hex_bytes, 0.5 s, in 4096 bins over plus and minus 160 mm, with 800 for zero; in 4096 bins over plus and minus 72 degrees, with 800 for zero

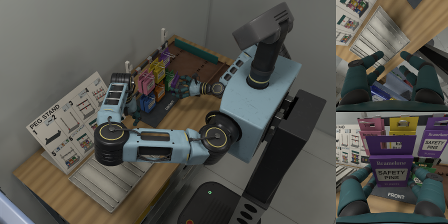R 43 1047 1024, -92 22 33, 34 1 94, 65, tips 18 -41 131, 19 40 131, -19 40 131, -19 -41 131. L -161 936 719, 0 100 0, 99 0 15, 33, tips 19 25 131, 19 -25 131, -19 -25 131, -19 25 132. Base. Camera 2015, 0 77 63, 100 0 0

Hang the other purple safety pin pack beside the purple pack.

96ABA98F07038138318E0800800800800800800800800800800800800806803800800800800B27800800800800800800800800800800800800800800800
